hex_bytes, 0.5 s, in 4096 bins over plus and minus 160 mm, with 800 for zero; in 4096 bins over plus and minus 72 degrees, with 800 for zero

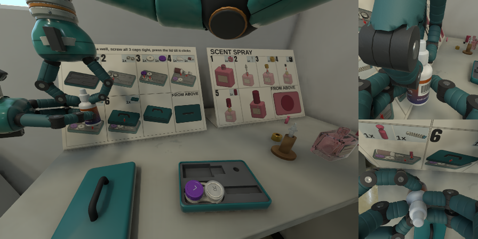R -209 86 261, 1 100 0, 93 -1 36, 17, tips 0 -20 129, 12 13 130, -12 15 130. L -214 106 256, 82 18 55, 56 -1 -83, 25, tips 0 22 145, 12 -20 146, -12 -21 146. Base. Head -14 26. Camera 218, 0 44 90, 100 0 0

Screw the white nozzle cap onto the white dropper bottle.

80C8057FF8017FE460DE9800814804800810806800800800800800800800800800EBD800800800800800800800800800800800800800800
